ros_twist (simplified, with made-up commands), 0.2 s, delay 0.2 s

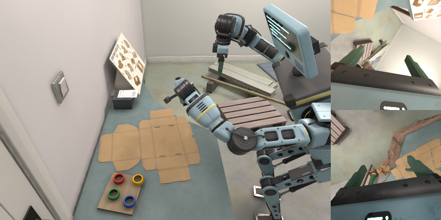R 497 -34 312, 0 0 -100, 0 100 0, 110. L 680 37 188, 18 -79 -59, 38 -50 78, 110. Base. Camera 556 1016 864, 16 -76 -63, -98 -19 -2

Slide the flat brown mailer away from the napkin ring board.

right_twist: {linear: {x: 0.000, y: 0.000, z: 0.000}, angular: {x: 0.00, y: 0.00, z: 0.00}}
right_gripper: {position: 0.110}
left_twist: {linear: {x: 0.036, y: 0.018, z: -0.049}, angular: {x: 0.71, y: -0.22, z: -0.05}}
left_gripper: {position: 0.110}
cmd_vel: {linear: {x: 0.000, y: 0.000}, angular: {z: 0.00}}
